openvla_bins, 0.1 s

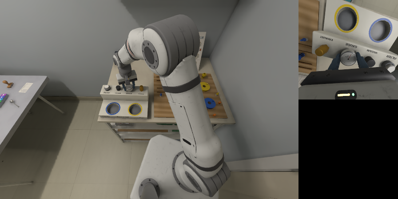R -131 -78 741, 1 54 84, -94 28 -17, 49. Base. Head 20 57. Camera 717, 0 -54 -84

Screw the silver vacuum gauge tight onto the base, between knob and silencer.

128 128 128 128 130 131 97 128 128 128 128 128
